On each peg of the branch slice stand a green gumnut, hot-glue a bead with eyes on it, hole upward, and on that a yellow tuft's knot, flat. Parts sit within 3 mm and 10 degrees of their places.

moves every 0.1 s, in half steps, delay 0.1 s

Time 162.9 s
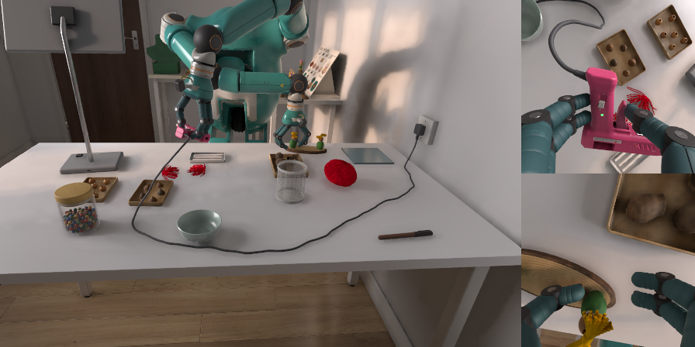C526 R534609532499600500407499462048t500466630i512532631m488532631e460546535 L455569457476596489418486555037t500527646i512473647m488473647e520486511

R497500503
hold
R497500501
R497500501
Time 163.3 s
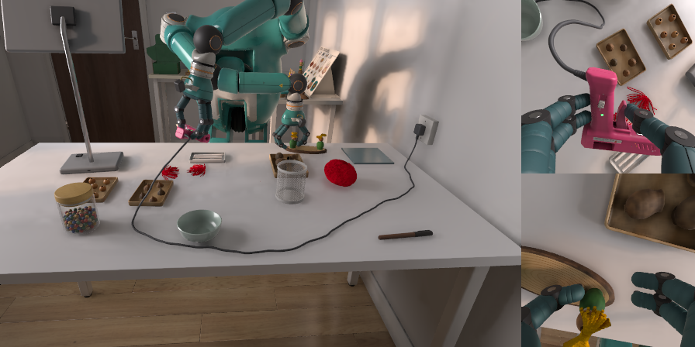C526 R534609532499600500407499462048t500466630i512532631m488532631e460547535 L455569457476596489418486555037t500527646i512473647m488473647e520486511

R497500501
R497500501
hold
hold
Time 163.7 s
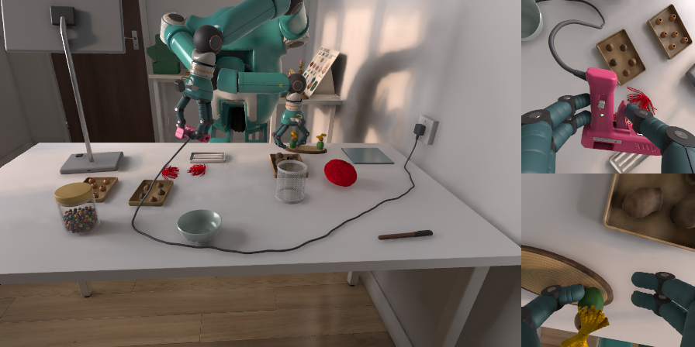C526 R533609533499600500407499462048t500466630i512532631m488532631e459547535 L455569457476596489418486555037t500527646i512473647m488473647e520486511

Lt500490497
hold
hold
R504500501
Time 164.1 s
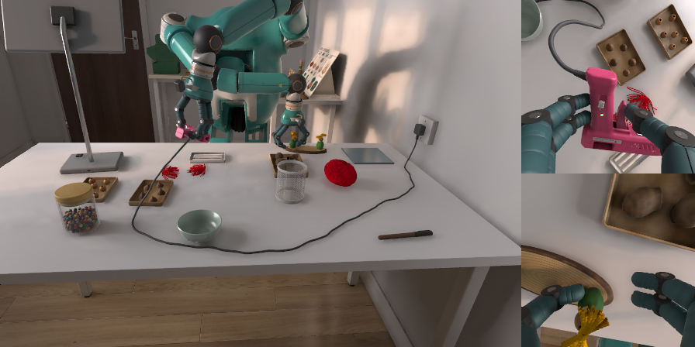C526 R533609533499600500407499462048t500466630i512532631m488532631e459547535 L455569457476596489418486555036t500527646i512473647m488473647e520486511

R508500503
R509498505
R509498510
R510498514
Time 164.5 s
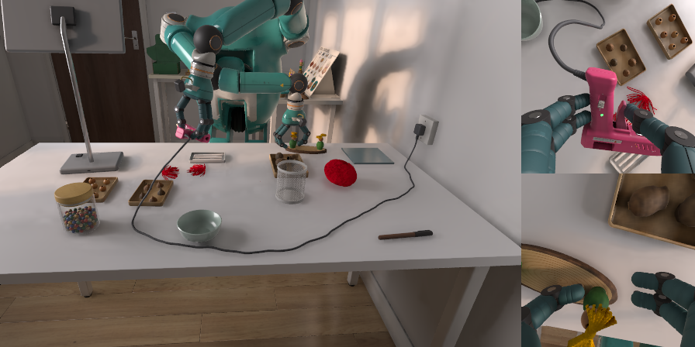C526 R535609534499600500407499462048t500466630i512532631m488532631e461547536 L455569457476596489418486555036t500527646i512473647m488473647e520486511

R510500519
R507500517
R504500512
hold
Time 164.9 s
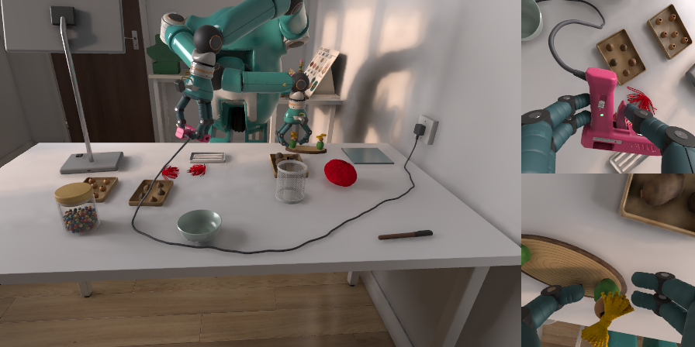C526 R537608537499600500407499462048t500466630i512532631m488532631e462547537 L455569457476596489418486555036t500527646i512473647m488473647e520486511

hold
R500500500
hold
Rt500504500i500496500m500496500
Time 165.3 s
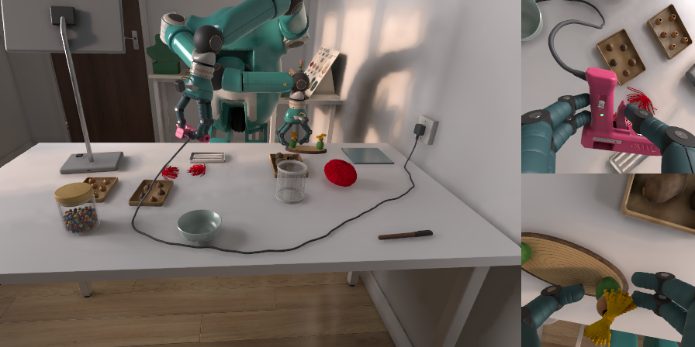C526 R537608537499600500407499462048t500466630i512532631m488532631e463547538 L455569457476596489418486555036t500527646i512473647m488473647e520486511

Rt500505500i500495500m500495500
Rm500495500
Rt500505500i500495500m500495500
Rt500505500i500495500m500495500
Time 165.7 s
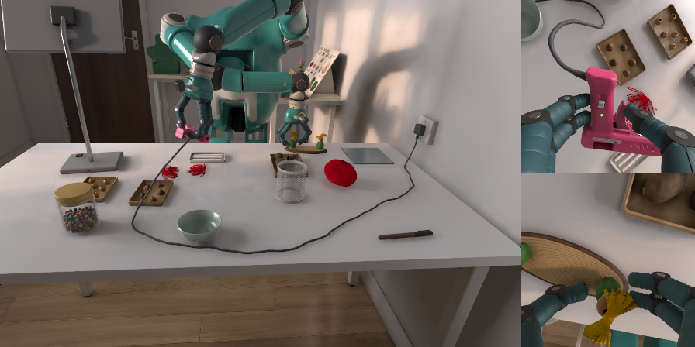C526 R537608537499600500407499462040t500471630i512528631m488528631e463547538 L455569457476596489418486555036t500527646i512473647m488473647e520486511

Rt500505500i500495500m500495500
Ri500495500m500495500
Ri500495500m500495500
Rt500502500i500495500m500495500
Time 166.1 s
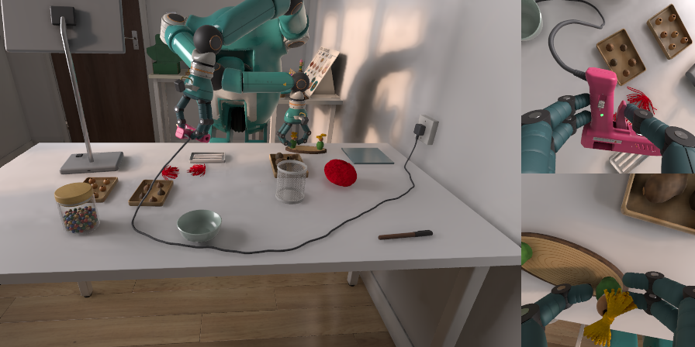C526 R537608537499600500407499462029t500476630i512522631m488522631e463547538 L455569457476596489418486555036t500527646i512473647m488473647e520486511

Rt500503500i500495500m500495500
Rt500504500i500495500m500495500
Rt500504500i500495500m500495500
Rt500499500i500495500m500500499
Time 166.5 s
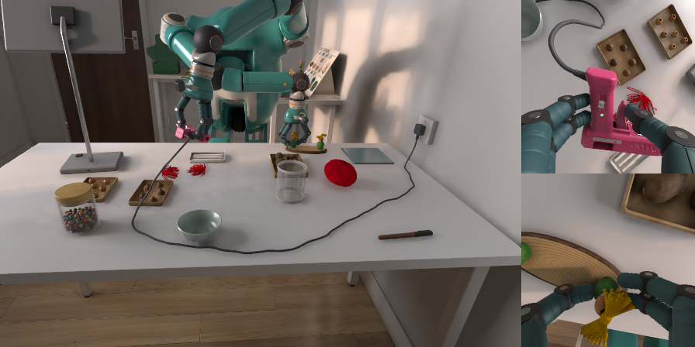C526 R537608537499600500407499462021t500478630i512517631m488517631e463547538 L455569457476596489418486555036t500527646i512473647m488473647e520486511

Rt500499499i500495500m500500499
Ri500495500
Ri500495500
Rt500504499i500500499m500499500
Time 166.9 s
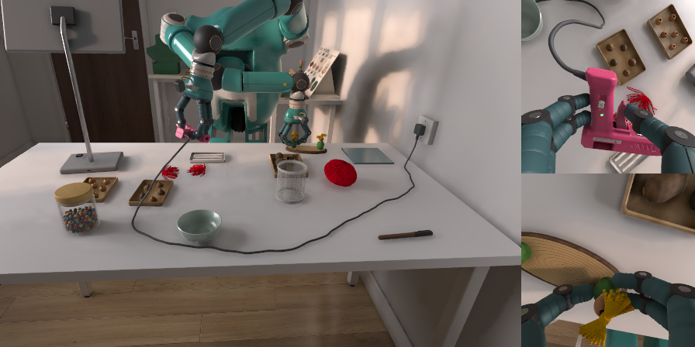C526 R537608537499600500407499462020t500477630i512511631m488518631e463547538 L455569457476596489418486555036t500527646i512473647m488473647e520486511

Rt500505498i500499498m500497499
Rt500505498
R500498500i500498499
Rt500504499m500495498
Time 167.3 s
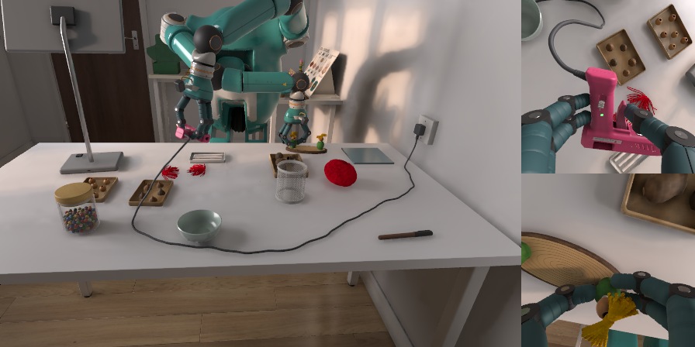C526 R537608537499600500407499462017t500480629i512511630m488518631e463547538 L455569457476596489418486555036t500527646i512473647m488473647e520486511

R500496500
hold
R497498501
hold
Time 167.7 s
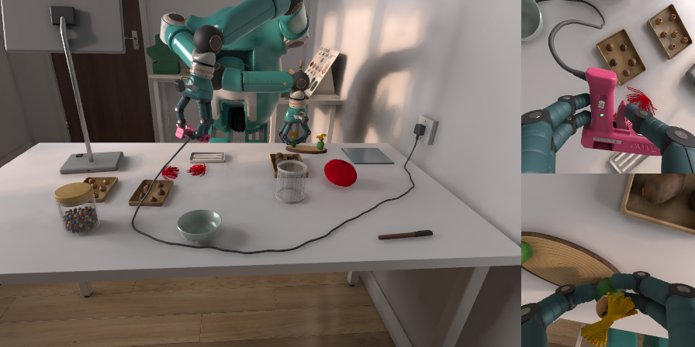C526 R537608537499600500407499462017t500480629i512511630m488518631e463547537 L455569457476596489418486555036t500527646i512473647m488473647e520486511

R497500503
hold
R497500501
hold
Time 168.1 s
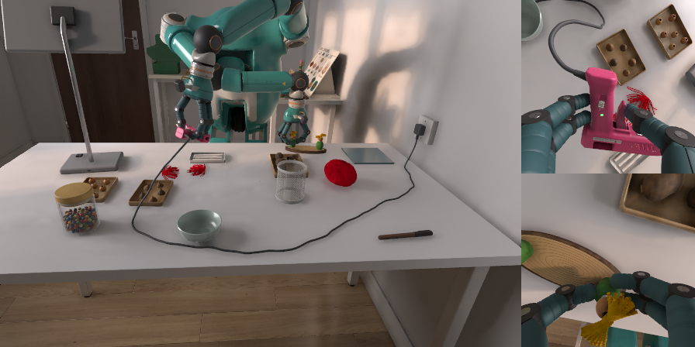C526 R536608538499600500407499462017t500480629i512511630m488518631e462547537 L455569457476596489418486555036t500527646i512473647m488473647e520486511

hold
hold
hold
R498500499
